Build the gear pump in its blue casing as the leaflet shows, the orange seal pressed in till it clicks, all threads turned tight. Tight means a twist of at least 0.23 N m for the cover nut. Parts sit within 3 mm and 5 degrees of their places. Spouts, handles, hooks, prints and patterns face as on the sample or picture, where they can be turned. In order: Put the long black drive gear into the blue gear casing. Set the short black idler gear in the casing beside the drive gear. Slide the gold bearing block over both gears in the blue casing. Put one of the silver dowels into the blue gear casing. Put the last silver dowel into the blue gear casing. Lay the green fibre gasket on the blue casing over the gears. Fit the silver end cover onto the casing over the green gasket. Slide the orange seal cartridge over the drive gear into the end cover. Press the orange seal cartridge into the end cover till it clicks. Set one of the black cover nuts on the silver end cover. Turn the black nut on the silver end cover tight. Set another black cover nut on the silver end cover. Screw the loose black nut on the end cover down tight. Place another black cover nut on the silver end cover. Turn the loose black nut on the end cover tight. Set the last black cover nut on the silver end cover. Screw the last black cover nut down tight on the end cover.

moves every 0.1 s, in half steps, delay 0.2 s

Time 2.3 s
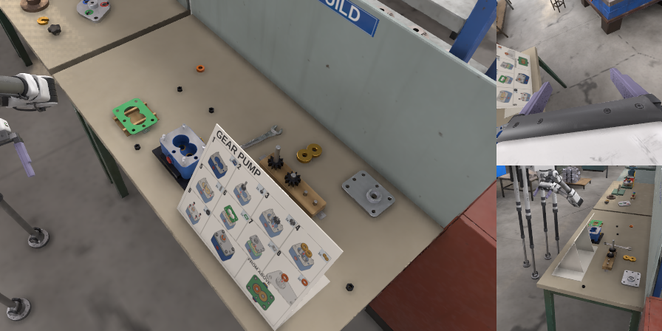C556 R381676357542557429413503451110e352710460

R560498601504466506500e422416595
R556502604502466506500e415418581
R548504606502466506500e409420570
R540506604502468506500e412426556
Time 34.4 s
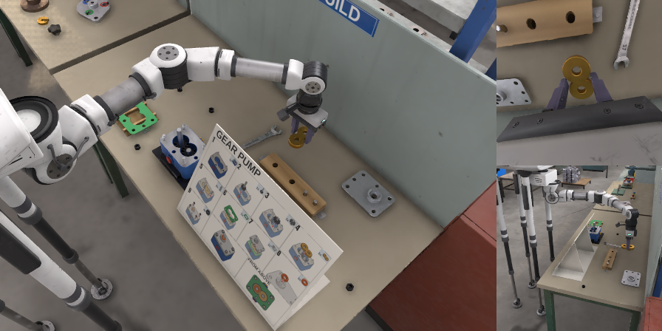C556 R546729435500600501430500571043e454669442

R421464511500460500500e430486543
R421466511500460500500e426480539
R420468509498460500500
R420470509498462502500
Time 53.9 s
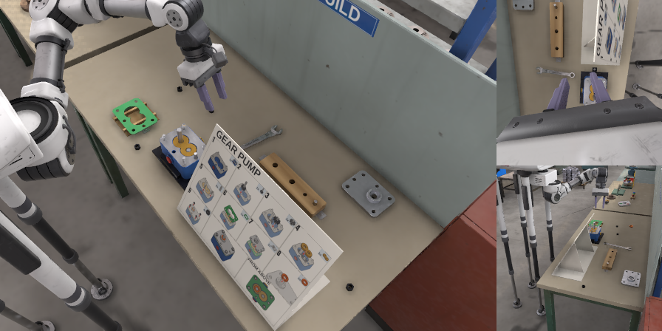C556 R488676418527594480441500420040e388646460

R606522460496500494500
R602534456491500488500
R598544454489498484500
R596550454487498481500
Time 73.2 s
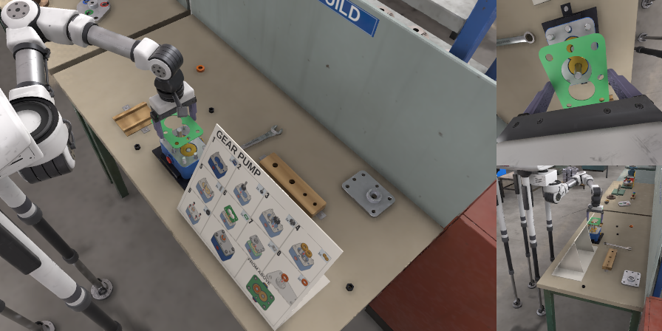C556 R456717432500600499422500437099e369653458

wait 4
R508500490
R517504479
R521514475
R519524477
R511534486
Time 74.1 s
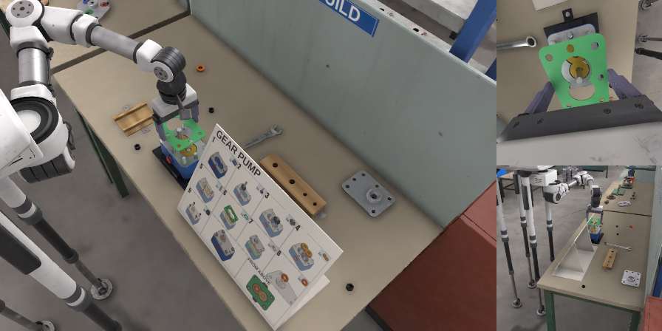C556 R458718429500600499422500437099e371653459

R504538494
R502534500
R500526500
R500520500
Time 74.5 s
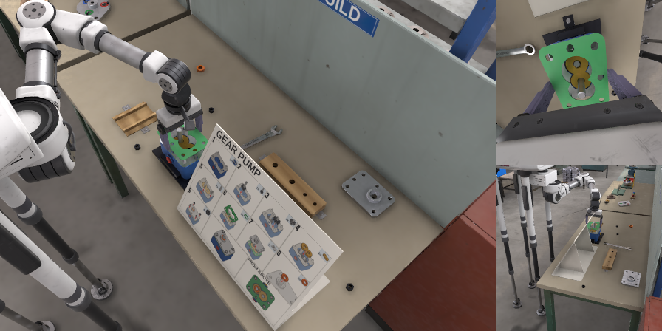C556 R460724427500600499422500437099e376655460

R500520500
R500520500
R500520500
R500512500
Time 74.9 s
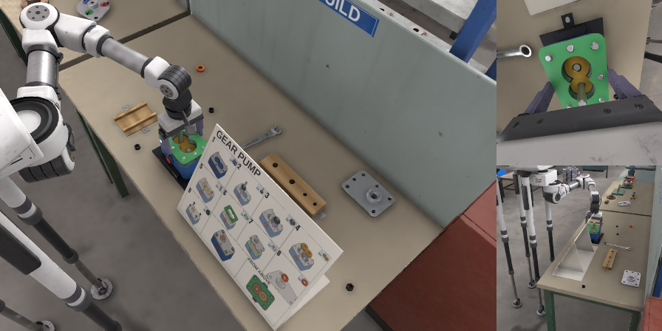C556 R460729427500600499422500437099e377658461

R500504500
hold
hold
R500500500500500500511
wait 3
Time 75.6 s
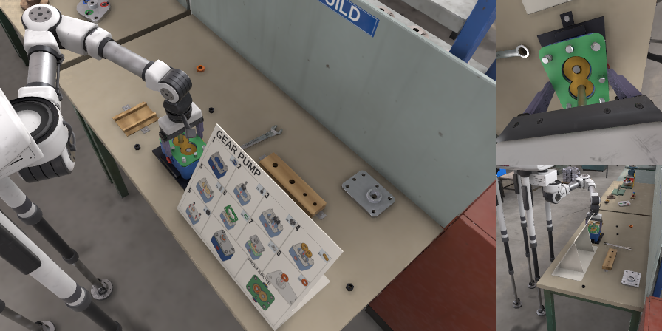C556 R460731427500600499422500437099e377659461

hold
hold
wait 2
R500488500
R500474500
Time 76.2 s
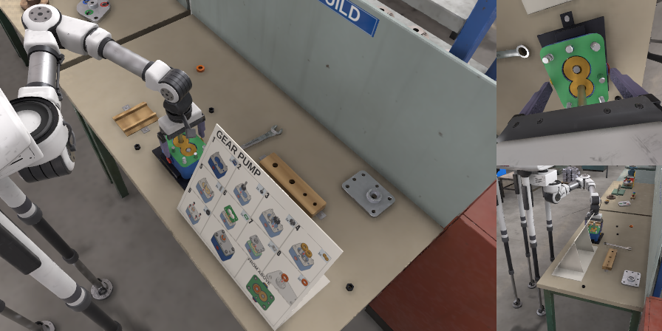C556 R460731427500600499422500437110e377659461

R502454502500496500500
R502442502500488500500
R504442504500476500500
R506450504500466500500
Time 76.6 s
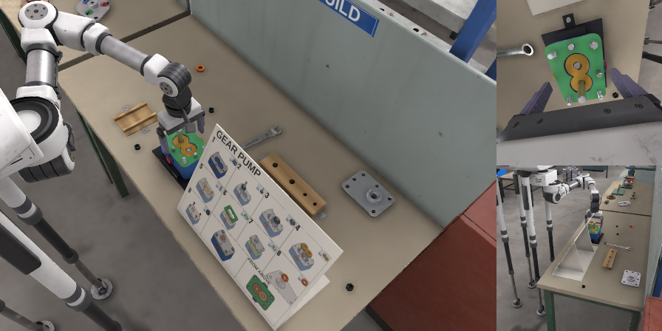C556 R460725427500600499423500436110e376656461

R510456504500462502500
R512460506500460502500
R516462509500460500500
R518462511500460500500
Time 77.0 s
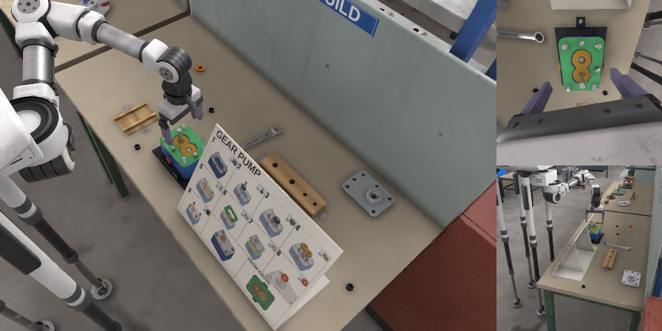C556 R462714428500600499440500420110e376650459

R521464513500462500500
R523468513502462500500
R527474515502460500500e522494503
R531476517500460500500e528516511
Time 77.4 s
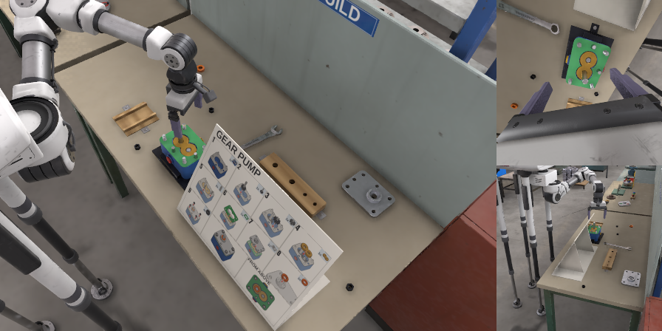C556 R465707430501600500465500406110e379644458

R533482519498460500500e532516509
R535488521500462500500e530498503
R535492521500462500500
R537496522500460500500
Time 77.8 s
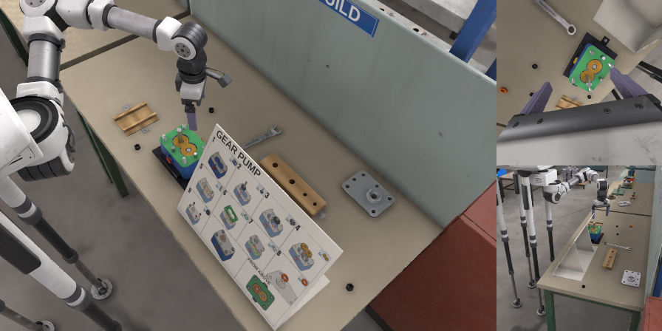C556 R471702433501600500489500401110e384644459

R537504522500460500500
R537512520500460500500
R533518519500460500500
R529524517502462500500
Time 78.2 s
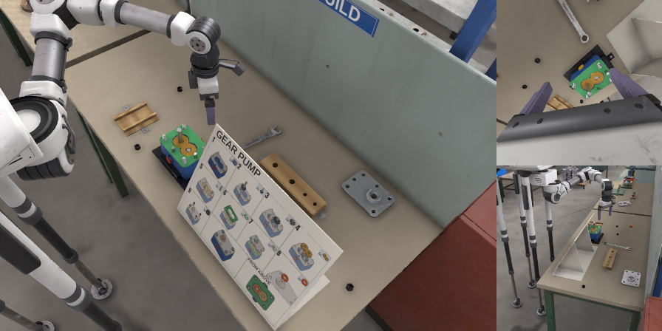C556 R479702438500600500521500402110e390642459

R527540515502468500500
R523552513500474500500
R514550509500484500500
R506536504
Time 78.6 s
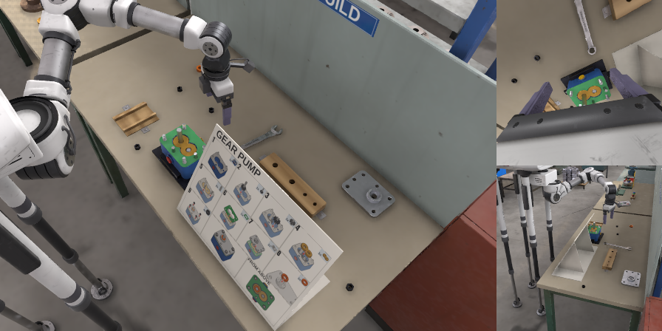C556 R485709442500600500545500411110e396642459

R502520500
hold
hold
hold
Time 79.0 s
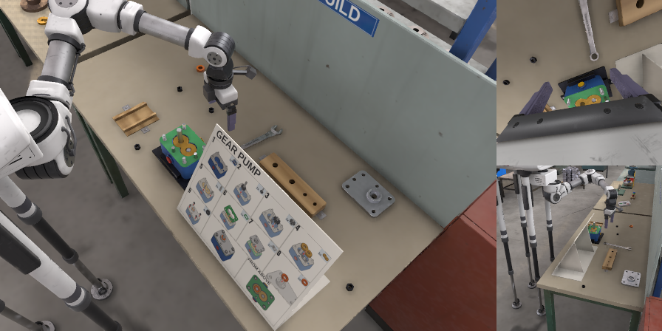C556 R487715443500600500549500413110e399645460

hold
B500498500
B501494500
B503489500
B505485500
B506481500
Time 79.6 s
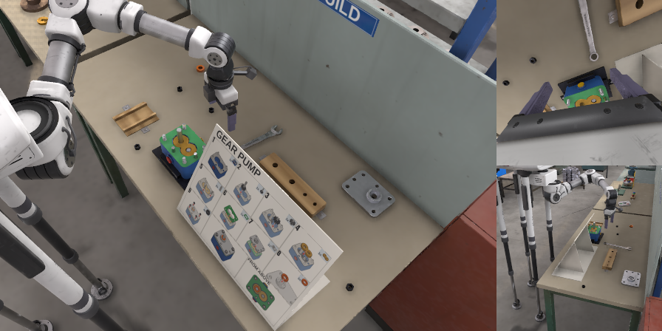C556 R487715442500600500549500413110e399645459

B507476500
B507472500
R500500498 B508468500
B509466500
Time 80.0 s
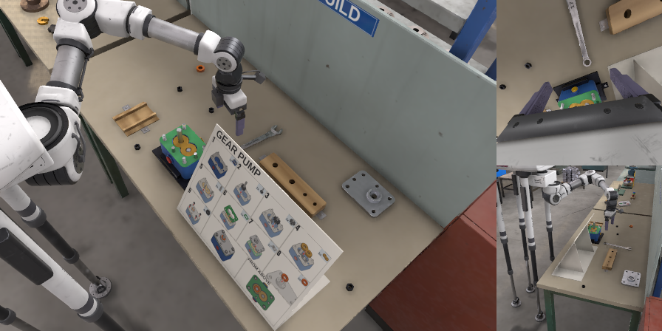C556 R493715438500600500549500413110e406645455

B511463500
B511460500
B512457500
B512456500
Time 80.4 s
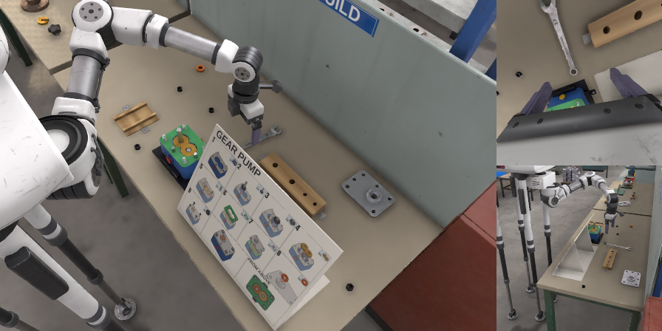C556 R505715429500600500549500413110e417645446

B513455500
B513454500
B513453500
B513453500
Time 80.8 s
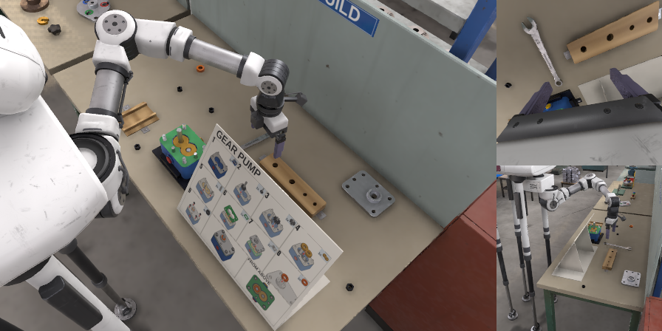C556 R520715418500600501549500413110e432645436

B513453500
B513454500
B512456500
B511458500
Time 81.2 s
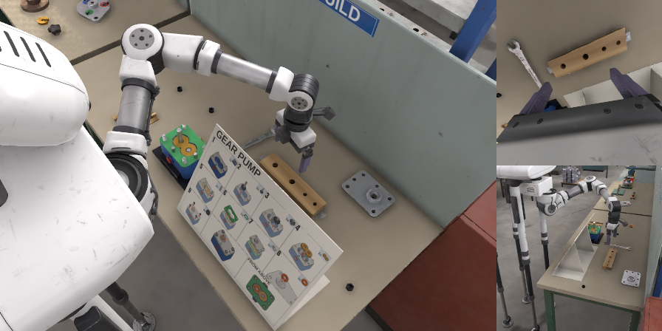C556 R534715408500600501549500413110e448645424

B511460500
B510463500
B510466499
B509469499
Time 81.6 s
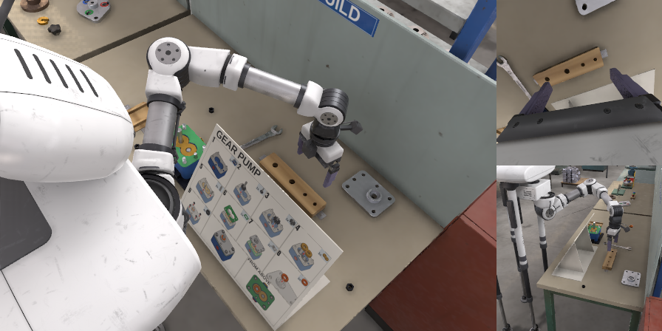C556 R551715396500600501549500413110e463645413

B508472500
B506476501
B505480500
B504484500
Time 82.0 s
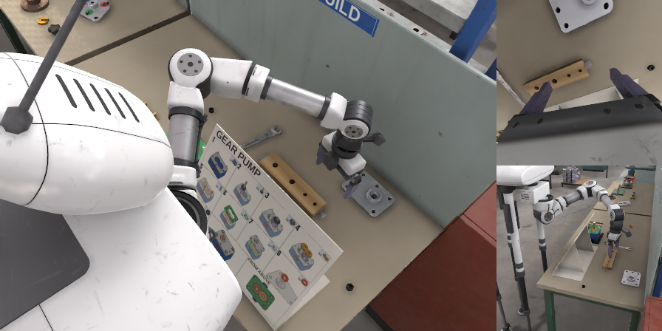C556 R561715389500600501549500413110e474645405

B503489500
B502494500
hold
hold
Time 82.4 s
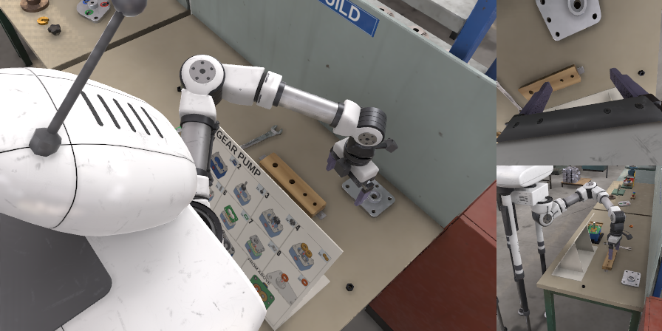C556 R568715384500600501549500413110e480645401

R490498492
R481498483
R475502477
R481506477
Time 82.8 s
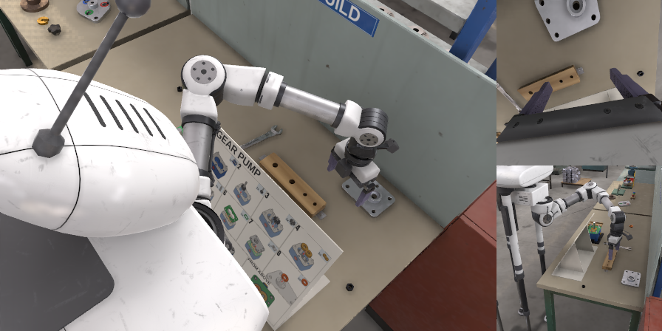C556 R568715383500600500549500413110e480645401

R508512490
R536516507500496500500
R547518516500484500500
R543514518500470500500
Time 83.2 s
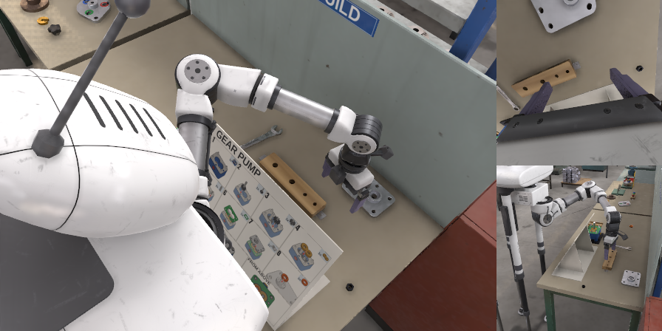C556 R565716379500600501549500413110e478644401

R535510517500462500500
R527508515500460500500
R525508513500462500500
R523510513500462500500
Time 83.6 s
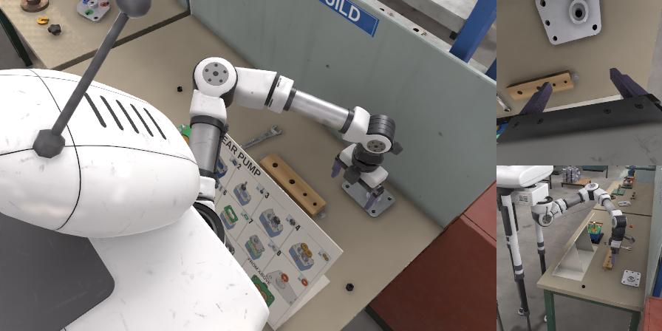C556 R573719382500600501561500420110e486646401

R525510513500460500500
R523510513500460500500
R523510513500462500500
R525510513500462500500
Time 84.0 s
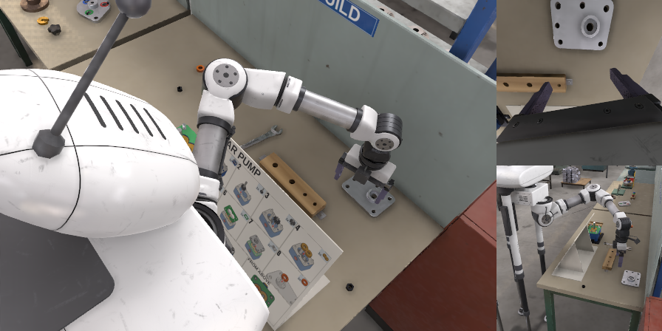C556 R579721385500600500582500443110e491646400

R525510513500460500500
R523510513500460500500
R521512515500460500500
R521514513500462500500
